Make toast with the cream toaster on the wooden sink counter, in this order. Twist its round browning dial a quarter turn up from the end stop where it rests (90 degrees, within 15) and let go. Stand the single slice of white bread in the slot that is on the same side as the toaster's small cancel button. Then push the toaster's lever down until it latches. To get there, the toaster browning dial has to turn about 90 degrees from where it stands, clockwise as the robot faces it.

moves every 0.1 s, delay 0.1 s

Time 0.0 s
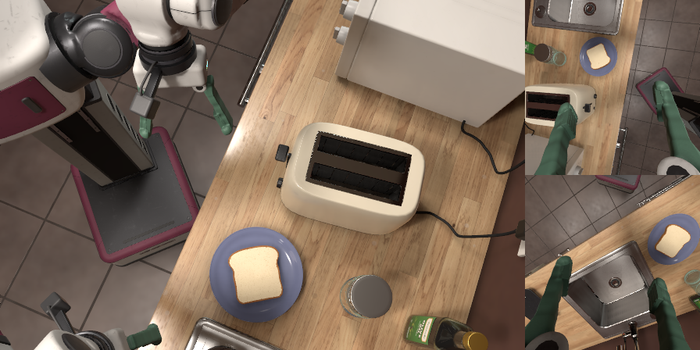C576 R443692229500600500592500539100e392653256 L470666306505592461400504497100e498644370

hold
R500497500 L500497500e500497500
R500490500e500491500 L500491500e500491500
R500482500e500483500 L499483500e498481502
R499477500e500474502 L499476500e495473506
R499473500e500466505 L499473500e491469508
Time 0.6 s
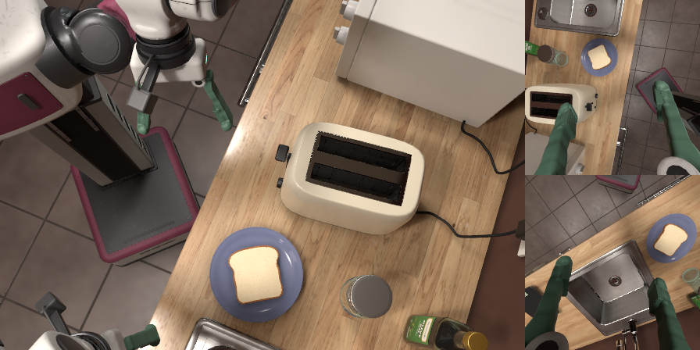C576 R444686229500600500592500539100e392649256 L470661306505592461400504497100e497639370

R499475500e500471503 L499475501e495473505
R500478501e500478501 L499478501e499479501
R501484500e500487498 L500483499e505485496
R501491499e500498495 L501491498e511496489
Le508501491
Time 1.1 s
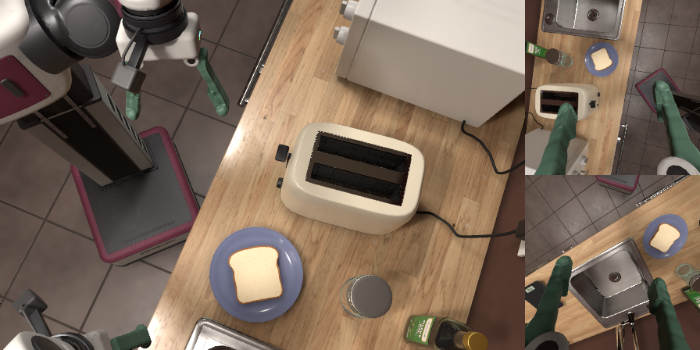C576 R443674229500600500592500539100e392635257 L470649306505592460400504497100e496626372

hold
hold
hold
hold
L499500500
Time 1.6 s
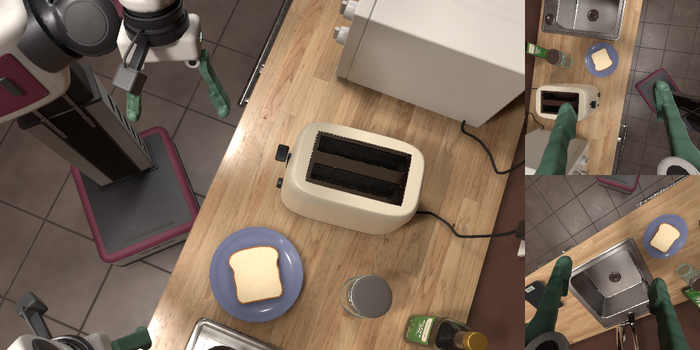C576 R444674229500600500592500539100e392636256 L470649305505592461400504497100e498626370

L499502496500501501500
L499506490499502503500
L499511484498503506500
L498515479497504508500
L497519474496504510500
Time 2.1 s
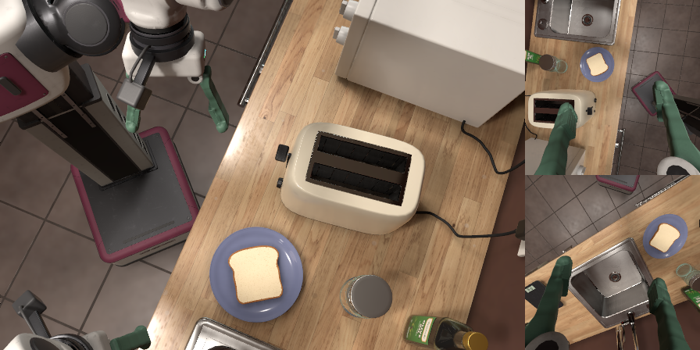C576 R443674229500600500592500539100e392635256 L469652301498591459400498501100e499628368

L495524471494504512500e515530481
L493528468493504515500e517541479
L491532466492503517500e512545484
L490535466491501519500
L489537468489498520500
